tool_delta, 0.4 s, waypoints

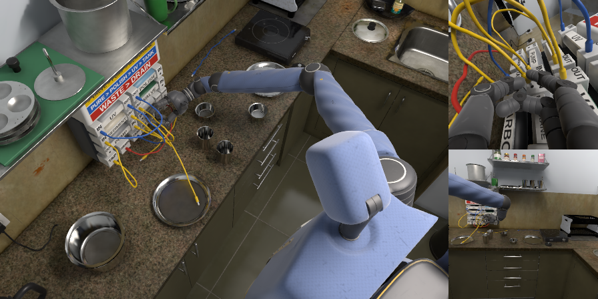R -306 1310 1020, -79 21 -58, -44 -85 29, 0, tips 0 -7 170, 15 14 177, -15 -26 119. Base. Camera 1502, 0 83 55, 100 0 0

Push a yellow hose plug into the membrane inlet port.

R494503504500500500500t500520486i500478490m500500500 B501500500
